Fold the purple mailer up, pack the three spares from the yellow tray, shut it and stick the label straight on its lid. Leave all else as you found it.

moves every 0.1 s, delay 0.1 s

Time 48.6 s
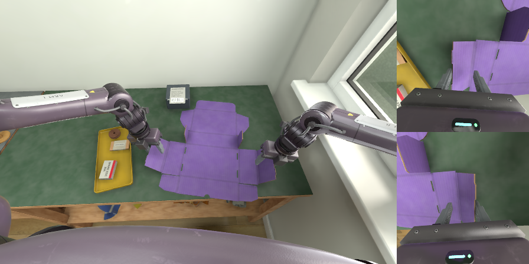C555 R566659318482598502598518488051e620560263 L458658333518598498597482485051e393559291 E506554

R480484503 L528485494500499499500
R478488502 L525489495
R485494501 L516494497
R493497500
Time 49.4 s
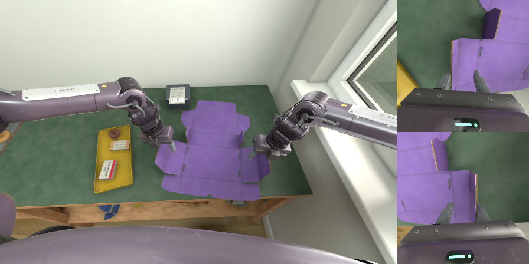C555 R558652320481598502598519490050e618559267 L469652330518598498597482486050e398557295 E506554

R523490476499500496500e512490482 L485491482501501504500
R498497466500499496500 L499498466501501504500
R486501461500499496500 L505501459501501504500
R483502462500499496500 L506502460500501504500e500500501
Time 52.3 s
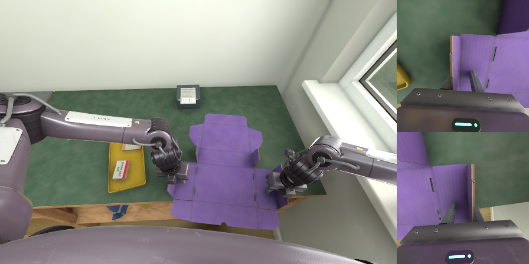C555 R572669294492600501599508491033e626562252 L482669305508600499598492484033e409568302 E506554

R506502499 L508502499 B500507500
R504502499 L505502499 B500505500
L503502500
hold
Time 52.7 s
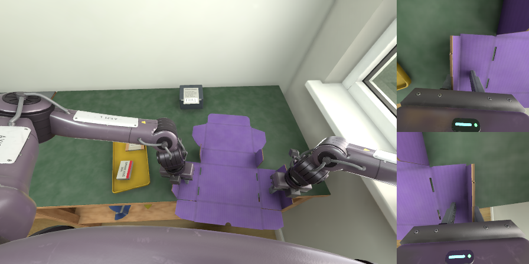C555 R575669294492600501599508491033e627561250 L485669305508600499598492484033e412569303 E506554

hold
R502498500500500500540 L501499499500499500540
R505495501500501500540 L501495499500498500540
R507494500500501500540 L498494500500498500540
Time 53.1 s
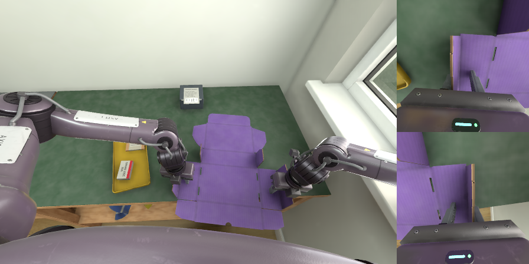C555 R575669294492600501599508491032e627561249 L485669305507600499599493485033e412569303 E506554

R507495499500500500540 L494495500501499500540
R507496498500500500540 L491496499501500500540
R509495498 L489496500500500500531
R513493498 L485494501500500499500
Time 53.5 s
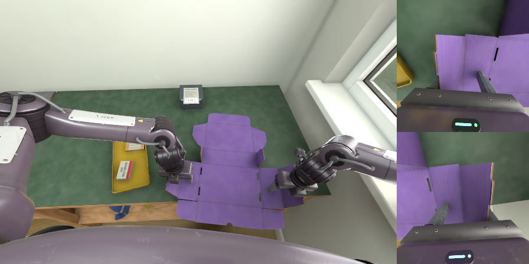C555 R578667293492600501599508490072e628560246 L483667305507600500599493487073e410568302 E506554

R516490498500500501500 L482490501500500498500
R513480498501500503500 L485480500500500497500
R508470498501500504500 L491470500499500496500
R502465498501500505500 L497466499499501495500e484483491
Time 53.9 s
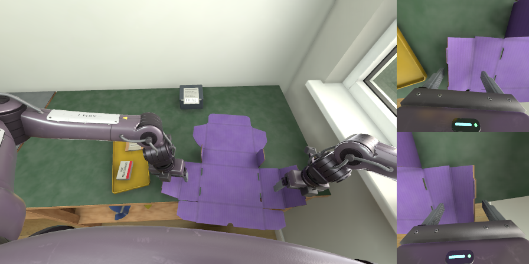C555 R585662293490599501599510490092e630557238 L477661305510599500599490487092e402565297 E506554

R497467500500500505500 L501467499499501495500e488484493
R497480500500500504500 L502479499500500496500e493491495
hold
R499499500
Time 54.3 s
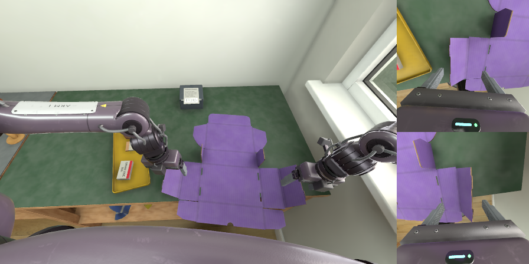C555 R585649293483598502598518490092e631554232 L477649306517599499598483486092e396559294 E506554

R499499500
hold
hold
hold
R498499499 L498500499
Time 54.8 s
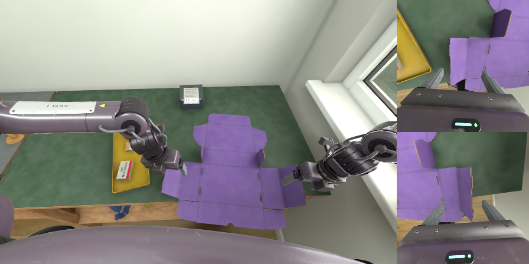C555 R585649293482598502598518490092e631554231 L477649306517598499598483486092e395559294 E506554

hold
hold
hold
R508497480500500502460 L502500481500500498460
R514495461500499504460 L504501463499500495460
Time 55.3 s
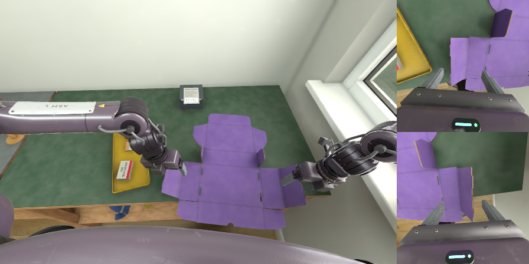C555 R585648293482598502598518490092e631554231 L477649306517598499598483486092e395559294 E506554

R507496450501499505460 L504501455499500494460
R496501451501499506500 L505502456500500494500
R485514465501499506460 L506510463500500495500
R476526481500499505460 L507520472499500494460e496511492
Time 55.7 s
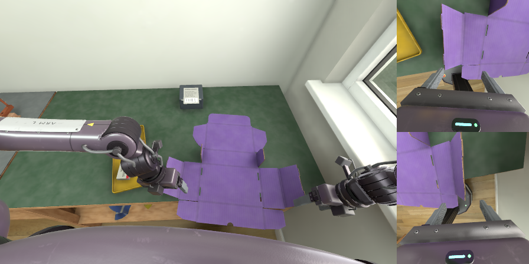C555 R587648275475597503596525492074e629552209 L479649289525597498596475486085e390562289 E506554

R472534495500499505473 L509530485499500494461
R472537502501499505500 L509536495499500495500
R482533502501500503500 L506533497
R493525499 L503526497501500498500
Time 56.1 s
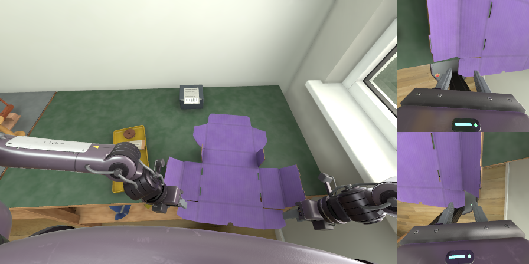C555 R576662270467594503594533494037e631553216 L483662280532594496594467487052e390569286 E506554

R498514498 L501514498501500499500
R499504498500500500500
hold
L499500500
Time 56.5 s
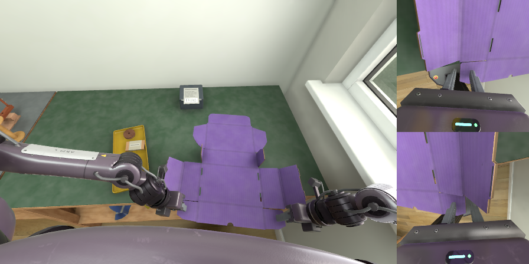C555 R574669270466594503594534493032e631556221 L484669280534594497593466487032e391573286 E506554

hold
hold
hold
R493499499 L505499498
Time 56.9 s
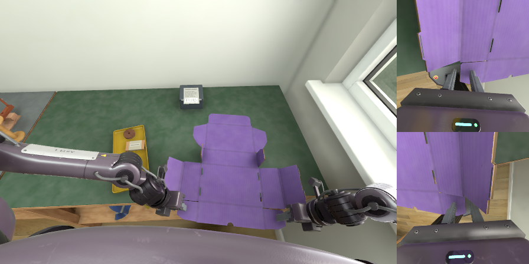C555 R574669270466594503594534493032e631556221 L484669280534594497593466487032e391573285 E506554

R488498499 L511499497
R490497500 L510497498
R493494500 L506494499
R491485500 L506485498
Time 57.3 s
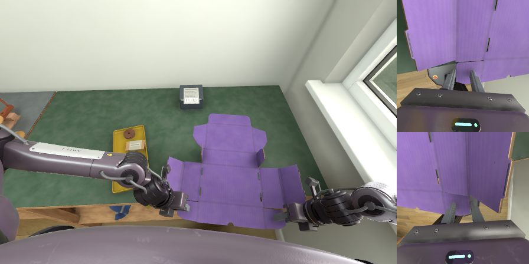C555 R572669270467594503594533493034e631556222 L486669280533594497594467487034e393574288 E506554

R490478501 L507478499
R488479508 L509479507500501498500e505490509
R488485517 L509485517
R490488526500500501500 L508487525
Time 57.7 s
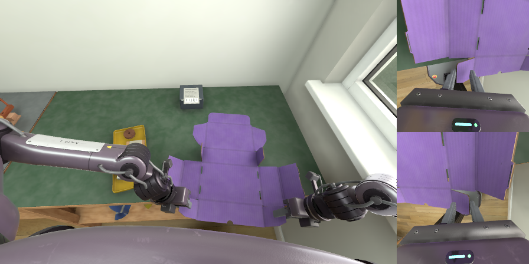C555 R569661274467594504594533493033e631555222 L489661282533594497593467486032e395572291 E506554

R489488529e500502527 L509487528
R487487529e498501531 L510488528
R485488528e497500532 L512488526500501500500
R481488525500501499500e495500534 L516488523
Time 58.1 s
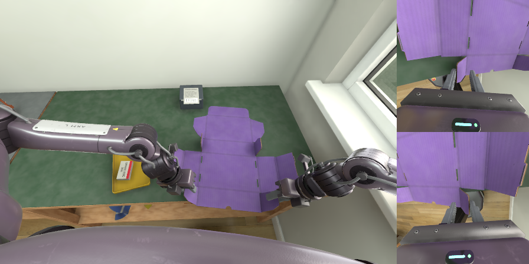C555 R564656286467594504594534493033e631556232 L493656294533594496593466486032e398568294 E506554

R477489522 L521489519501501501500
R471493517500500498500 L527493511501500502500
R467498511 L532498503
R466505506501500502500 L532505499500500498500e528508512
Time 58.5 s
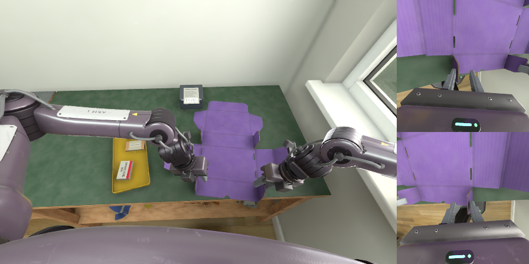C555 R553652295469595503595532492032e628556247 L504652301532595496594468485032e409567301 E506554

R469512502501500506500 L529512496500500494500e518511505
R476518500501500507500 L522519495500500493500
R483522500501500506500 L515522497500500494500
R489522500 L509522498
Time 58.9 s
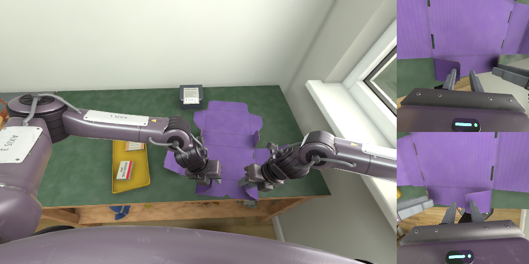C555 R541659297461592504592539493032e624561256 L516659300538592496591461486032e418572304 E506554

R495518500 L504519499
R498510500 L500511499
L499503499500500499500
hold
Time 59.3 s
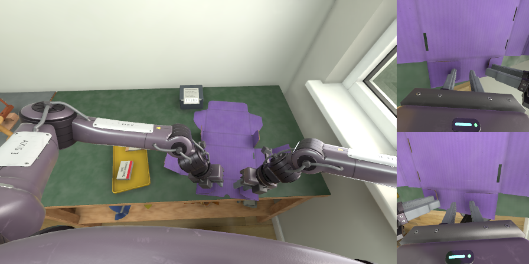C555 R539665297460592505591540493032e622565259 L518665300540592496590460486032e420577304 E506554

hold
R509485500499500496540e502489500 L490485502500500505540
R520469501499500491540e504481498 L480469504501500510540
R529469499499500488540e505479496 L471469505501499512540
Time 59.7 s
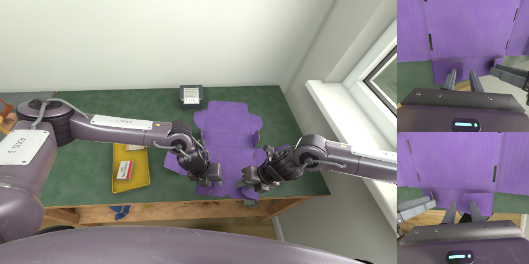C555 R542660297464593504593536492032e623563258 L515660300536593496592464485032e419575304 E506554

R534480495499500487540 L464480502501499513540
R530490495499500487537 L468490502502500512540e501482504
R522498497499498489500 L476496502501502511540
R512500499500492493500 L489487501500508507535
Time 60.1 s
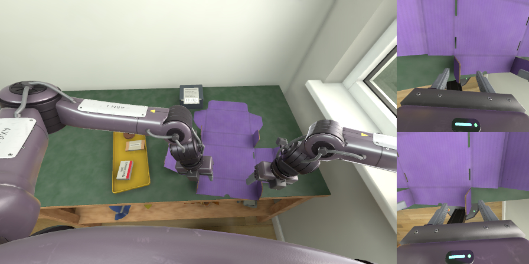C555 R555653296482598502598518492080e625556256 L502653302518598498597482485072e418566307 E506554

R504498499501485496500 L502475499501515502500
R500496499501482498500 L512478497502518499500
R498495499501482499500 L517489496503518498500
R499495499501482498500 L520496497503517497500
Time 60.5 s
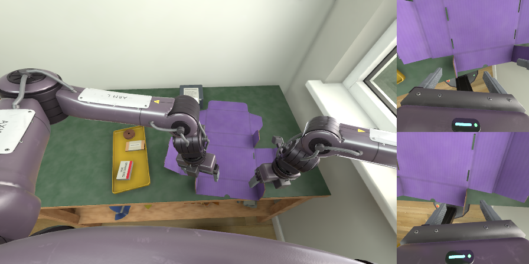C555 R557653296487599500598513515082e623555258 L504646302515599497592485464100e422560308 E506554

R499496499501482498500 L521499498504517496500
R499496499501482499500 L520500497504518496500
R499496499501482499500 L520500497504518496500e514496504
R499496499502482498500e496495507 L520499497504517497500e515495504
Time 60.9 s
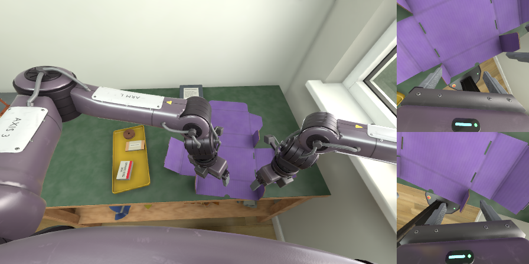C555 R557651296489599498590510541082e622554260 L514645301520598497578483439100e428560310 E506554

R499495499502482498500 L520499496503517497500
R499495499501482498500 L520502496503518496500
R499496499501482498500 L519506497503518496500
R499496499501482498500 L517509498504517496500
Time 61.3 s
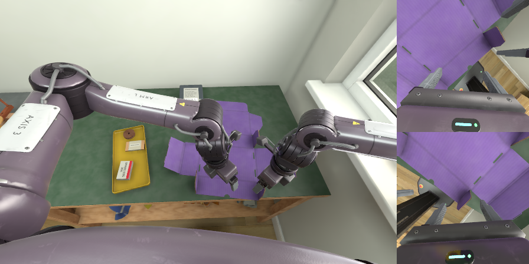C555 R557649296493600498575507565082e621552263 L523646300524597496557483420100e435559311 E506554

R499496499501482499500 L516511497504517496500
R499496499501482499500 L514513497504517496500
R499496498501482498500 L513515498504517497500
R499496498502482498500e496494505 L513516498504518497500e513503500
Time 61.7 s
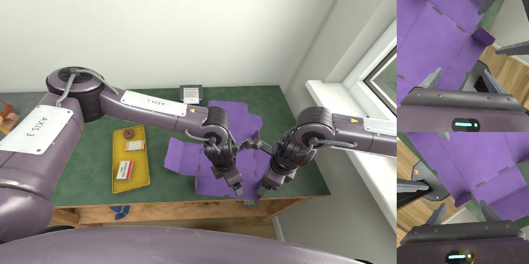C555 R557648296495600498554505584082e620551264 L530652299528596495533485407100e440562311 E506554

R499496498502482499500 L513515498503518496500e512502500
R500498497501482499500 L512515498503517496500
R500501496501482498500 L512515497504517496500
R499504497501483498500 L513515497504518496500
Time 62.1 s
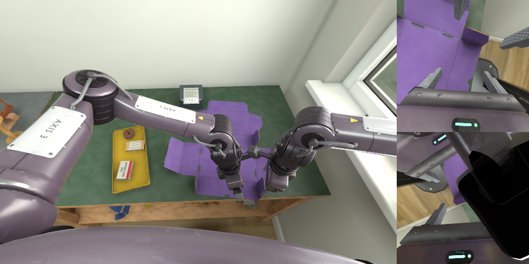C555 R558647295498600499529502596082e619549265 L537659298531595491506489401100e446563311 E506554

R499511497501485498500 L512515498504516497500
R499528498501491499500 L506515499502510498500
R499540499 L501515498
R499528499e496510507 L499516496
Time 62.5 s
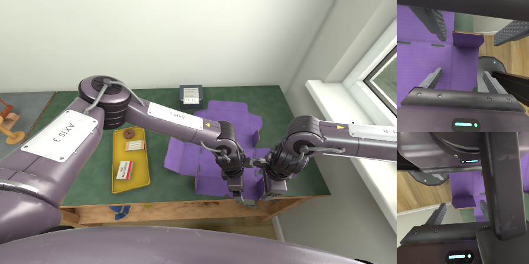C555 R557656294500600500511500599082e618552268 L541666298533594489486493401100e451566310 E506554

R499509499 L498516492
L497517491
hold
hold
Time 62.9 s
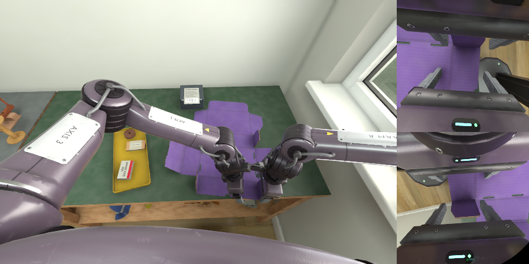C555 R558661295500600500511500599082e617555270 L542668298535594494487499401101e452568311 E506554

hold
hold
hold
R501499500
R501499501
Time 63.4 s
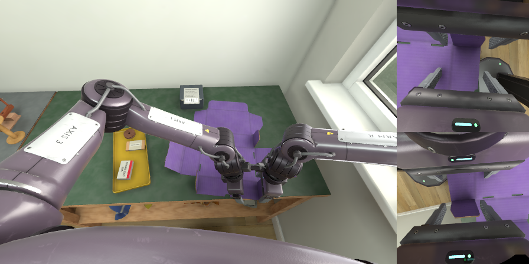C555 R558661295500600500511500599082e617555270 L542668298535594495487500401100e452568311 E506554

hold
hold
hold
R502494514 L497515492
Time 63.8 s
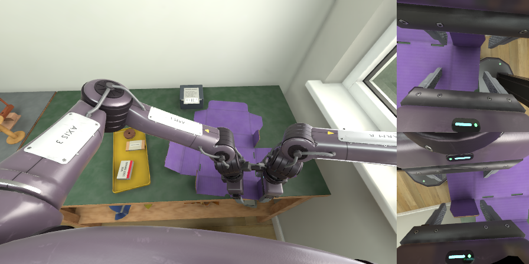C555 R558661295500600500511500599082e617555270 L542668298535594495487500401100e452568311 E506554

R504488526 L497516492
R503488525
R502490523
R502490524
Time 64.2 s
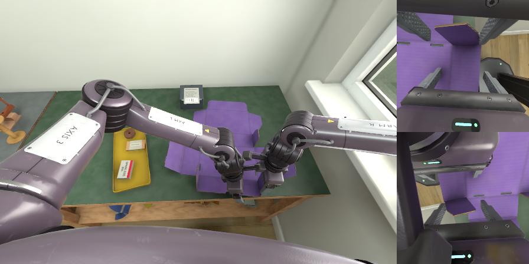C554 R559657303500600498511502599085e616553273 L542668299535594496487501401101e452569312 E506554

R501491525
R501493527
R502496528
R502500528
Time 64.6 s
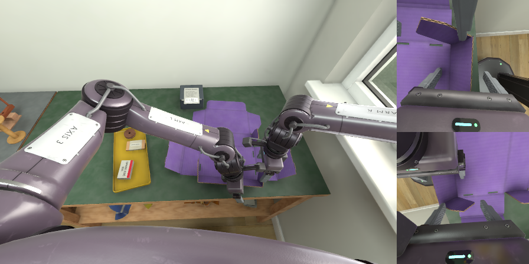C554 R560652312500600498511502599083e614551275 L542668299535594496487501401101e452569311 E506554

R502503527e492497509
R502507525
R502509522
R502508512
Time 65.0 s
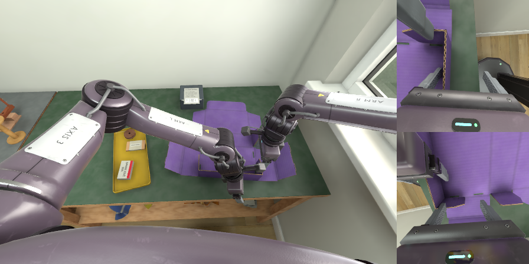C555 R561653323500600499511501599082e610550279 L542668299535594496487501401100e452569311 E506554

R501508504
hold
hold
R501507502 L499503495492500502500
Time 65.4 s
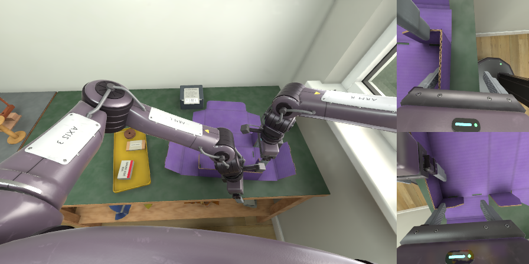C554 R561653324500600497511503599084e608551281 L542668299535594496487501401101e452569311 E506554

R501507500 L501492501492499502500e503495501
L503489518493498502500e504489502
L504490535
L502497538
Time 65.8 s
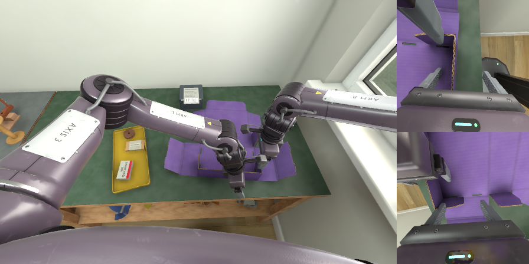C555 R560652323500600497511503599083e608550280 L543665304533594492489495401100e453566311 E506554

L501502535
L501506523
L500509512
L500514504
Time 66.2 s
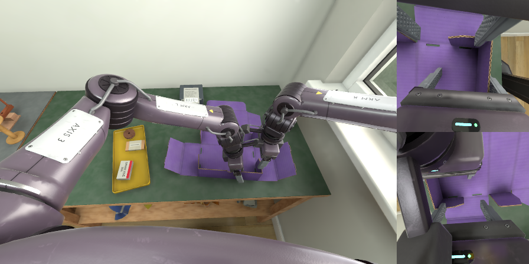C555 R560653323500600497511503599083e608550279 L544666316533594490489493401100e456565310 E506554

R501505501 L499518499
R501492505 L498519498
R502479513 L498518498
R504482527501499500500
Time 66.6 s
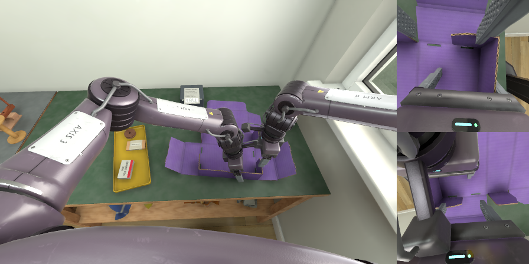C554 R561650326500600499511501599082e609550281 L545668318534594494489498401099e456567312 E506554

R505494539
R505501544500499500500e477499519
R505503543e475498519
R505509537500499500500e476506517
